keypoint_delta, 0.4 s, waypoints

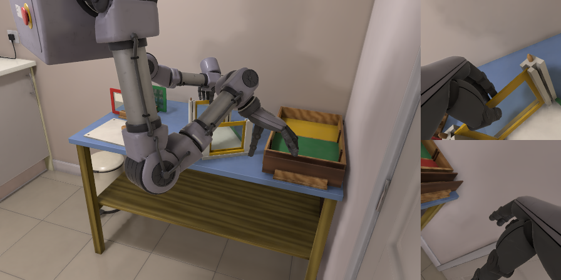R 192 448 804, 11 98 -17, 99 -11 3, 96, tips 15 -12 123, 26 105 124, 5 106 125, -16 106 122, -40 102 103. L 20 528 1395, 1 100 8, 9 7 -99, 14, tips 15 -33 124, 22 -63 125, 5 -60 125, -12 -60 121, -30 -58 109. Base. Camera 673, 2 46 89, 100 -4 0

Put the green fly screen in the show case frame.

R500500500 L495471504500501490500501507t500504500i500497500m500495500r500494500l498492501 B500500500
